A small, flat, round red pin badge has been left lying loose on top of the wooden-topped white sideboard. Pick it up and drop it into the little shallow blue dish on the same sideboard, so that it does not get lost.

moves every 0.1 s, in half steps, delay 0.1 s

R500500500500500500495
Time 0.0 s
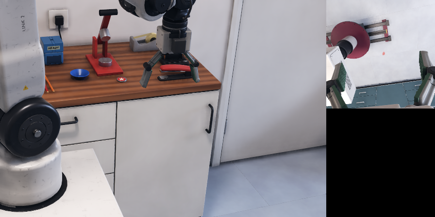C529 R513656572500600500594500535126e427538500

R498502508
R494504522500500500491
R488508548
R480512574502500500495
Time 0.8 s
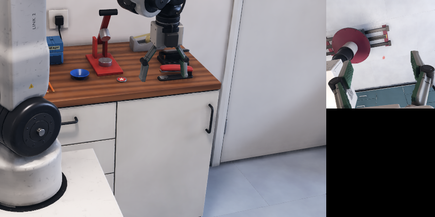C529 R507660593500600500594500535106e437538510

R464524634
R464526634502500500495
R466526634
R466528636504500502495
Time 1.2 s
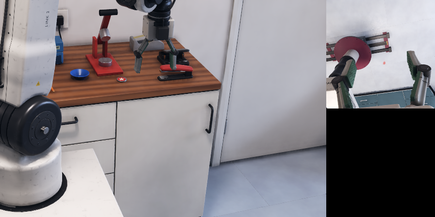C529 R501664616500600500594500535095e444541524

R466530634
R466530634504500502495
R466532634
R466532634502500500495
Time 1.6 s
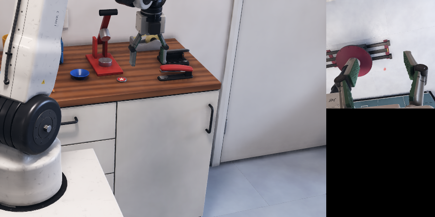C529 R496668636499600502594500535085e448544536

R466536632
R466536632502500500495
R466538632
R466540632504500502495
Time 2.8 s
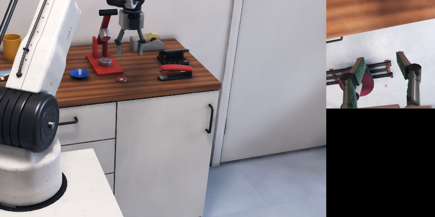C529 R478692705499600503594500534062e452582590

R470576616
R472582610504500502500
R474590600
R478594588
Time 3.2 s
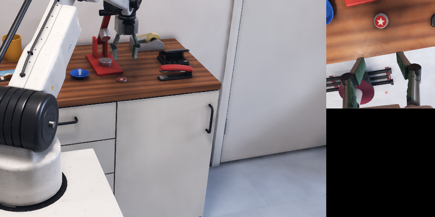C529 R473706724498600504594500535062e451604603

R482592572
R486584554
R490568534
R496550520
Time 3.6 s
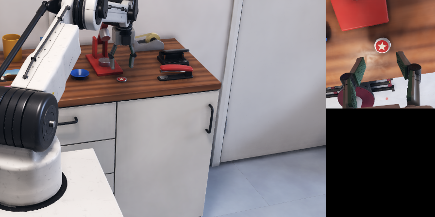C529 R471719733498600504594500535062e450621609

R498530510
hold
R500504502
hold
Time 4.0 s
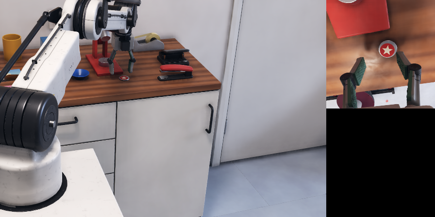C529 R470724735498600505594500535062e450629611

hold
hold
R506498508508494502500
R512494516514486506500
R524488532520482510500
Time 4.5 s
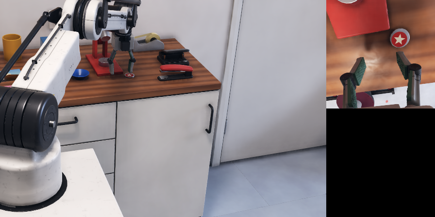C529 R471724736497600507593500536062e451628611

R534486544522480510500
R536496550522480510500
R534508546522480510500
R524516532518482508500
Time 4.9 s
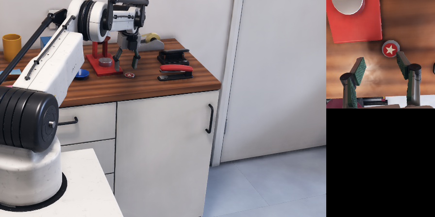C529 R475722742491598517589500545062e455631611

R514518518514488506500
R506512508508492504500
hold
hold
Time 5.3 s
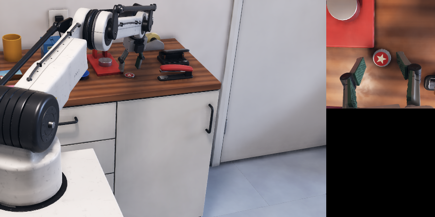C529 R479725746485596524585500553062e458637611

hold
R500500500
hold
R500504502502502502497
R500512502506504504500
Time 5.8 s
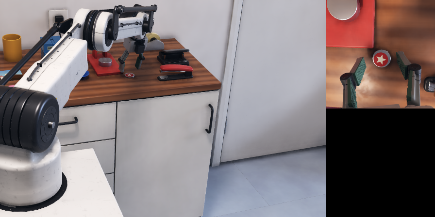C529 R479725746485596524584500554061e458637611

R500524504510506506500
R498532504510506506500
R498532502508506504495
R500524502
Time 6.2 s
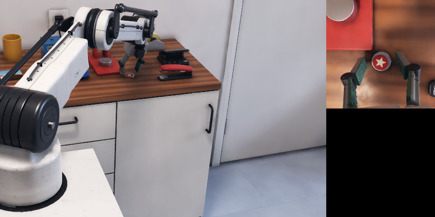C529 R478730747482594530586500551054e459636610

R500514500
hold
R500504500
R500502500500500500481
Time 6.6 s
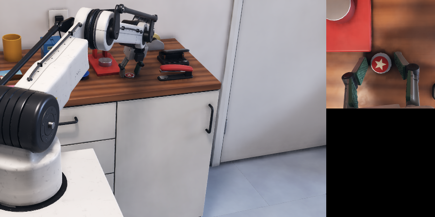C529 R478731747482593531587500550054e459636610

hold
hold
hold
R500500500
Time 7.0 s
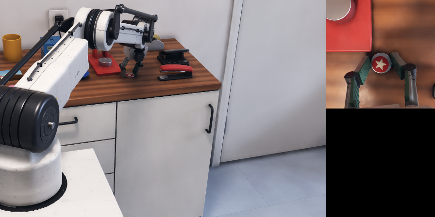C529 R478731747482593531587500550041e459636610

R500492500
R500482500
R500464500
R500450500
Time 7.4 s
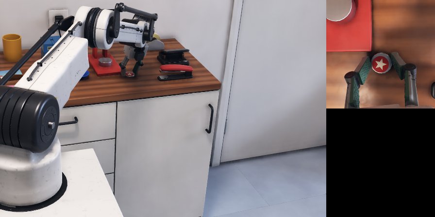C529 R478729747482593531587500550041e459634610

R500448500
R500454500
R500472500
R500486500
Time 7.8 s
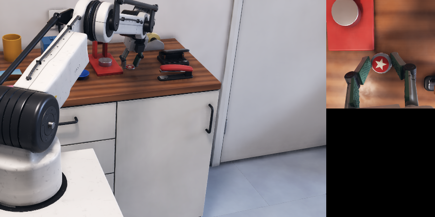C529 R478721747483593531587500550041e459629609

hold
hold
hold
R490496498
R476492494
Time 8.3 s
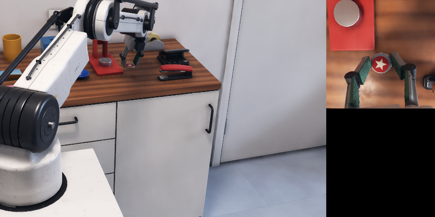C529 R478720747482593531587500550041e458628609

R450488488498498500500
R426486482
R402488476
R384490470
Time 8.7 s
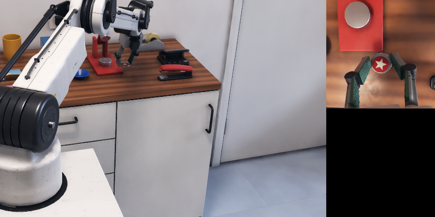C529 R471719745482594531586500550041e455622609

R372496468
R370502468
R374510470
R384516472
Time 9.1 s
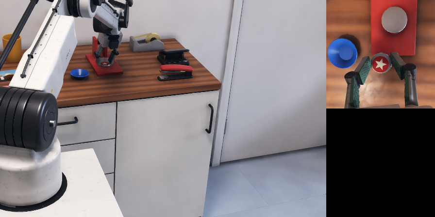C529 R451718740482594531586500550041e446610607

R402524476
R424530480
R450530486
R470526492
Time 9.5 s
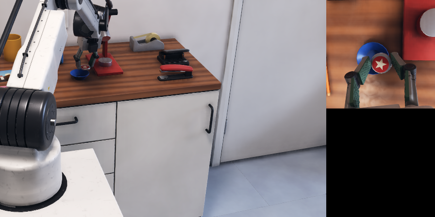C529 R434721736482594530586500550041e438606606

R486516496
hold
hold
hold
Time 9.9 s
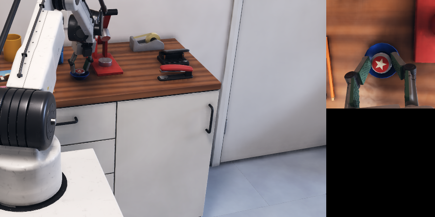C529 R430725735482594530586500550041e436608606

R500500500500500500514
R500500500500500500510
hold
hold
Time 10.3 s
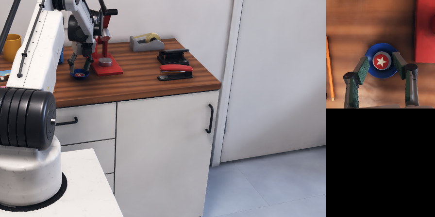C529 R430725735482594530586500551051e436608606

R500498500
R500490500
R500480500
R500460498
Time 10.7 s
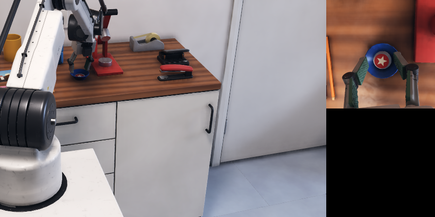C529 R430723735482594530586500551051e436607606

R502440494500500500509
R502420484
R502408472500500500518
R500412464
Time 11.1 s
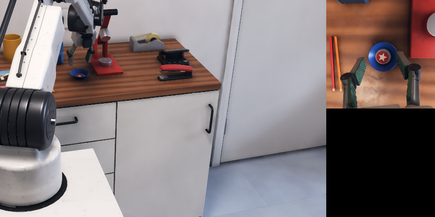C529 R430714733482594530586500551062e436601604

R500424462500500500513
R500446468
R500464476
hold
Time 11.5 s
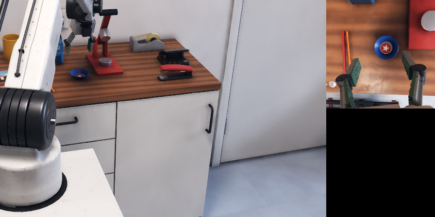C529 R430701727482594530586500550080e436589597

R500492494
hold
hold
hold
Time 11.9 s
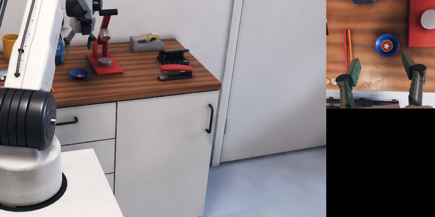C529 R430700726482594530586500551080e436587595

hold
hold
hold
hold
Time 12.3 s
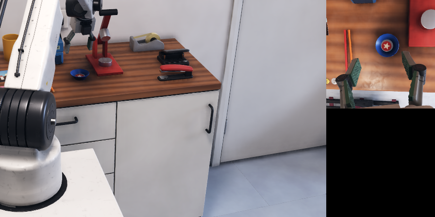C529 R430700726482594530586500551080e436587595

hold
hold
hold
hold
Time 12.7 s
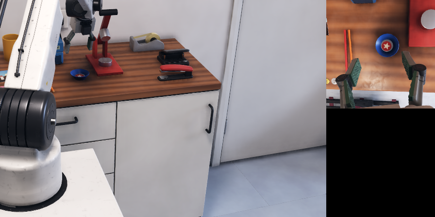C529 R430700726482594530586500551080e436587595

done
